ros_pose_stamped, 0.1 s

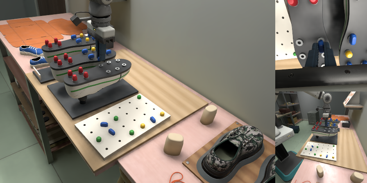R 590 317 188, 0 0 -100, -28 96 0, 11. Camera 407 -384 558, 36 72 -59, 92 -39 9
pose: {position: {x: 0.5896, y: 0.3168, z: 0.1876}, orientation: {x: 0.144, y: -0.990, z: 0.001, w: 0.001}}
gripper: {position: 0.0108}

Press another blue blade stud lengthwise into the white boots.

pose: {position: {x: 0.5898, y: 0.3169, z: 0.1743}, orientation: {x: 0.144, y: -0.990, z: 0.002, w: 0.002}}
gripper: {position: 0.0000}
